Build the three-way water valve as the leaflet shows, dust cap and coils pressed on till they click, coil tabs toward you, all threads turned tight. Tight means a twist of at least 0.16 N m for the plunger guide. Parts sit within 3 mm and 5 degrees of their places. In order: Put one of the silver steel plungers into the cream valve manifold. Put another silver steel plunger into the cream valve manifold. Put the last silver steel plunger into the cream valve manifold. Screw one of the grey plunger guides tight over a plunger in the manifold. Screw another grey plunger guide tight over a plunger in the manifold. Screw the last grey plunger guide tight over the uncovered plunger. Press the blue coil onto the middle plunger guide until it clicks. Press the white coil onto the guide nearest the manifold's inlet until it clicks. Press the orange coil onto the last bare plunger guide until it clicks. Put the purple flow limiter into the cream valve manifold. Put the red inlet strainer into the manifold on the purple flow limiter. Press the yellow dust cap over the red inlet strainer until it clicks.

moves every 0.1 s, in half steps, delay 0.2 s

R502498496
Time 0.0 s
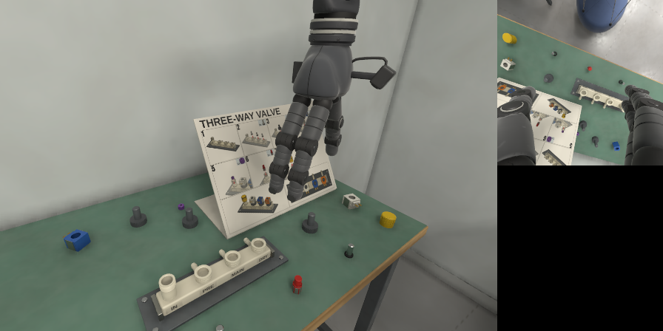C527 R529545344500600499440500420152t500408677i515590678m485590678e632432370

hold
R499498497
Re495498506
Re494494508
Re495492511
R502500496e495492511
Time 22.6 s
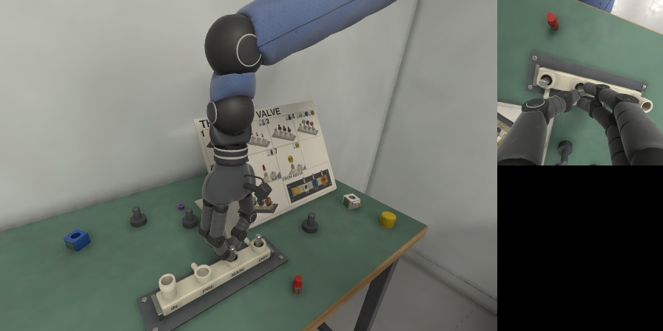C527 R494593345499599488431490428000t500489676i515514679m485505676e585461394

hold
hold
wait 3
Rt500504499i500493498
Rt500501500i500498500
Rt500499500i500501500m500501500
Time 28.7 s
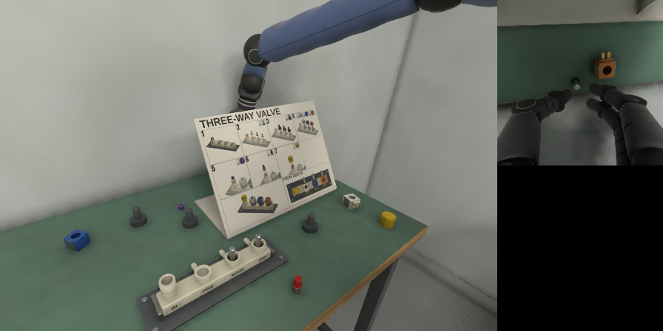C527 R491594460477597505413482454023t500477676i515522678m485522678e597470398

R501526503t500505500i500494500m500496500e480524499
R501516498t500505500i500494500m500496500e483518498
R500504496t500505500i500494500m500496500e487512500
Rt500505500i500494499m500496500
R501496498t500499500i500499499m500496500
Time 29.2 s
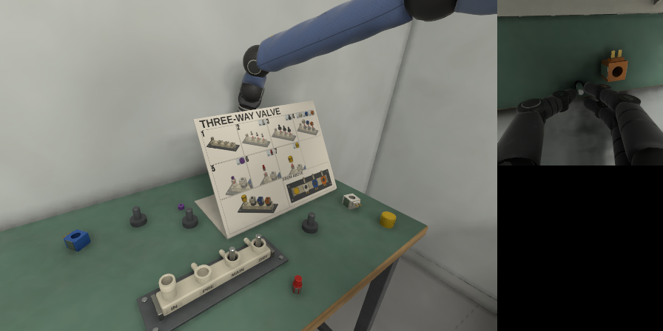C527 R491601461477597505413482454007t500485677i515513679m485516678e595473397

Rt500499500m500495500
Rm500495500
Rm500495500
R500496496t500502500m500500499
Rt500505498i500497499m500499499
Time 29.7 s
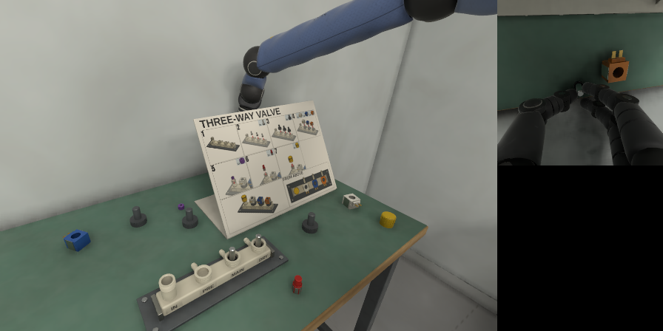C527 R491601461477597505413482454005t500484677i515513678m485510678e595473397

Rt500508497i500494498m500498498
Ri500493498m500497499
Rm500497499
R501492498i500492497
R501476498m500498500
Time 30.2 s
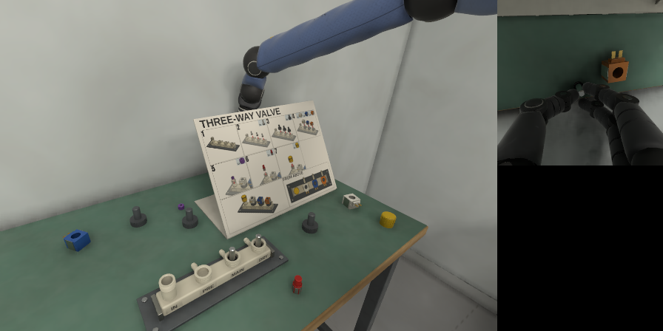C527 R491601461477597505413482454000t500487676i515513678m485506676e595473397

R496456494
R484438483t500506498i500492497
R468428471
R443438454e460472487
R423456440
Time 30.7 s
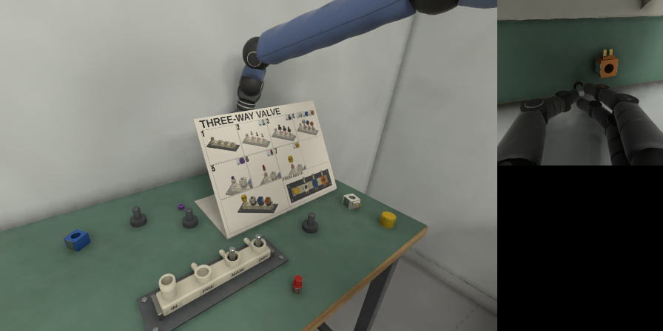C527 R489591459476597505413481454000t500487676i515513678m485504676e596467397

R413472432
R414482431500498500500
R416492432e426508474
R416494432500498500500e423508471
R412496430e422512468
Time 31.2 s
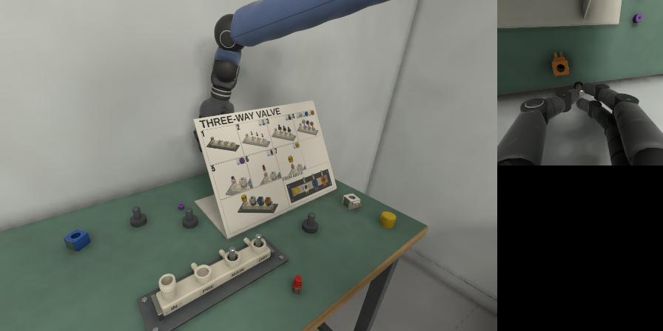C527 R465583441477597505414482453000t500487676i515513678m485504676e580463392

R413498428500498500500
R419496424
R426498419502498501500
R436498408e445510471
R451498400500498500500e459500475
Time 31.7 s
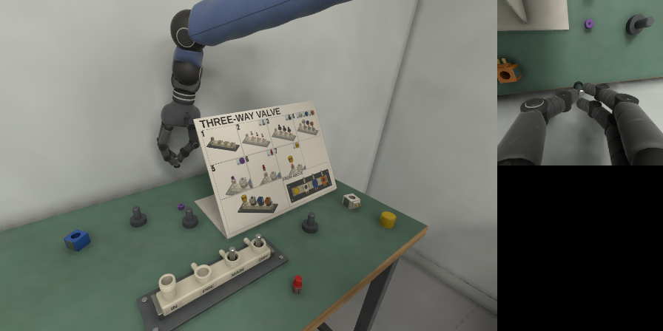C527 R441583422477597505415482451000t500487676i515513678m485504676e561465384

R474496394
R498498392500498500500
R524496398499498502500
R543500399e537494520
R557500403498496499500i500491497
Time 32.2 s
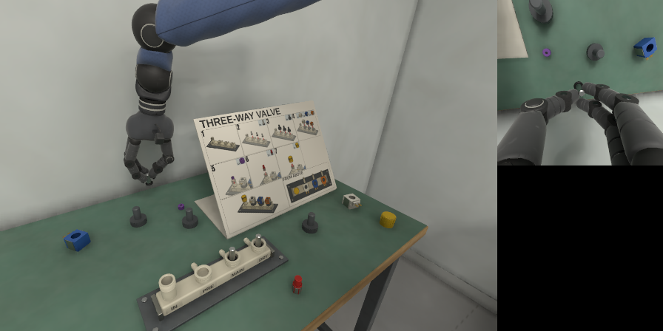C527 R436583394476597505415482450000t500487676i515513678m485504676e560463383

R562498406
R566498408498498499500
R566498408e536500518
R568498413498498499500e531494513
R568498413e530498512
